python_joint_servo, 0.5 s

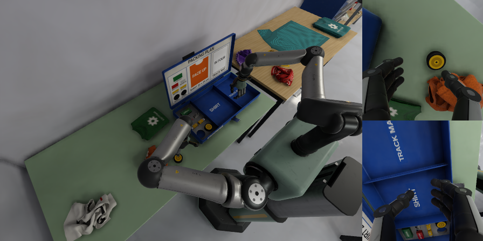R joints 124 51 -130 106 -73 17 -33, 509 -338 150, -1 0 -100, -99 13 1, 34, tips 0 -27 145, 23 25 147, 0 25 147, -23 25 147. L joints 109 46 -117 122 -72 4 100, 447 223 98, 1 1 -100, -45 89 0, 79, tips 0 49 145, 23 -48 147, 0 -48 147, -23 -47 147. Torso joints 703. Base. Camera 170 489 1053, 39 -35 -85, -64 -77 3
right.servo_j([2.161, 0.892, -2.273, 1.845, -1.270, 0.288, -0.570])
right.gripper.move(0.034)
right.move_thumb(0.000, -0.027, 0.145)
right.move_index(0.023, 0.025, 0.147)
right.move_middle(0.000, 0.025, 0.147)
right.move_ring(-0.023, 0.025, 0.147)
left.servo_j([1.909, 0.798, -2.037, 2.122, -1.265, 0.074, 1.745])
left.gripper.move(0.079)
left.move_thumb(0.000, 0.049, 0.145)
left.move_index(0.023, -0.048, 0.147)
left.move_middle(0.000, -0.048, 0.147)
left.move_ring(-0.023, -0.047, 0.147)
torso.move(0.703)
base.move(0.000, 0.000, 0.000)

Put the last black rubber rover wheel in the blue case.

right.servo_j([2.164, 0.892, -2.272, 1.845, -1.272, 0.290, -0.570])
right.move_thumb(0.000, -0.026, 0.145)
right.move_middle(0.000, 0.024, 0.146)
right.move_ring(-0.023, 0.024, 0.147)
left.servo_j([1.901, 0.900, -2.049, 2.163, -1.284, 0.040, 2.001])
left.move_thumb(0.000, 0.048, 0.145)
left.move_index(0.023, -0.047, 0.147)
left.move_middle(0.000, -0.047, 0.147)
torso.move(0.702)
